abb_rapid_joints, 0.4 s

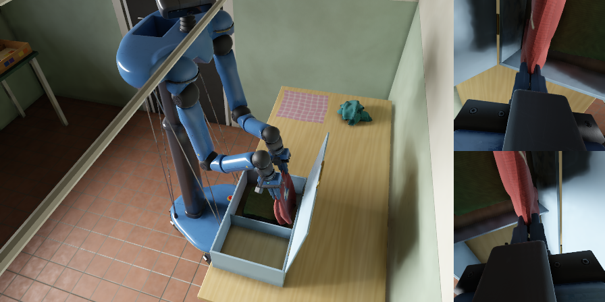R joints 15 6 119 5 -108 -102, 494 -306 222, 31 0 -95, 95 -1 31, 8. L joints -47 28 88 -13 -102 -48, 496 -151 222, 31 0 -95, -95 1 -31, 7. Torso joints 752. Base. Camera 679 -1268 1469, -27 66 -70, 94 32 -7
T_ROB_R: MoveAbsJ [14.5,6.2,119.4,4.5,-107.7,-101.8], vmax, fine, tool0;
T_ROB_R: g_MoveTo 8.2;
T_ROB_L: MoveAbsJ [-46.5,27.6,87.6,-13.1,-102.1,-48.4], vmax, fine, tool0;
T_ROB_L: g_MoveTo 6.8;
Set_torso [751.7];
Set_base [0.0,0.0,0.0];

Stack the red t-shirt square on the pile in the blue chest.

T_ROB_R: MoveAbsJ [15.8,1.5,119.8,4.1,-107.6,-103.4], vmax, fine, tool0;
T_ROB_R: g_MoveTo 5.9;
T_ROB_L: MoveAbsJ [-48.4,24.6,87.7,-10.7,-102.8,-45.5], vmax, fine, tool0;
T_ROB_L: g_MoveTo 4.9;
Set_base [0.2,0.0,0.0];
